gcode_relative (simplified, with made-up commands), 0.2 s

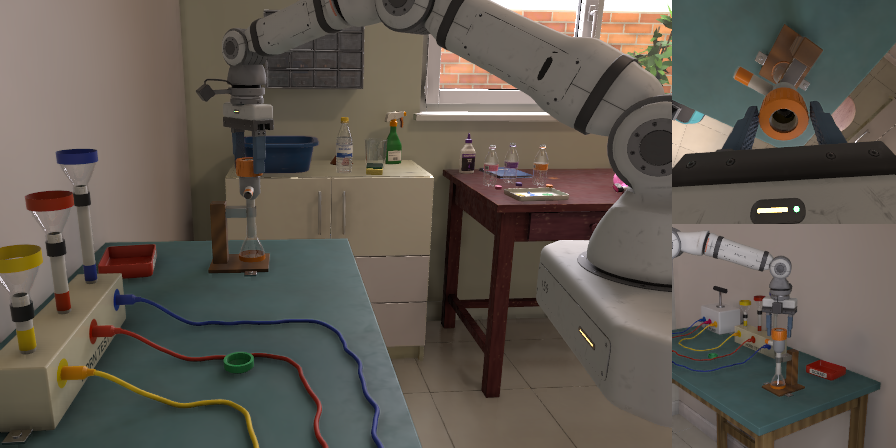R 658 -407 211, 0 0 -100, 70 -71 0, 59. Camera 420 706 398, 5 -96 -26, -100 -6 1

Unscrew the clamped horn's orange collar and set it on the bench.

G91 G1 X-0.4 Y0.3 Z-0.3 A0.0 B0.1 C-24.3 S58.7
